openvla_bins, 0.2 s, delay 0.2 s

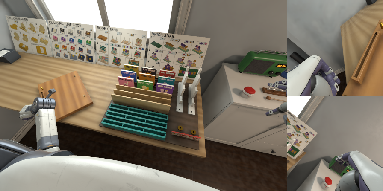R 502 14 458, 13 10 99, 20 -98 8, 96, tips 15 -12 123, 21 106 124, 4 106 125, -13 107 122, -28 104 102. L -638 121 697, -31 57 76, 95 22 22, 0, tips 21 -44 80, 17 -48 124, 6 -44 74, -10 -40 66, -22 -39 59. Base. Head 14 53. Camera 661, 0 -60 -80

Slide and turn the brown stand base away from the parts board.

128 128 128 128 128 128 255 128 128 128 128 128 128 128 128 128 128 128 128 128 128 128 147 126 129 128 133 134 0 128 128 128 128 128 128 128 128 128 128 128 128 128 128 128 128 128 128 128 128
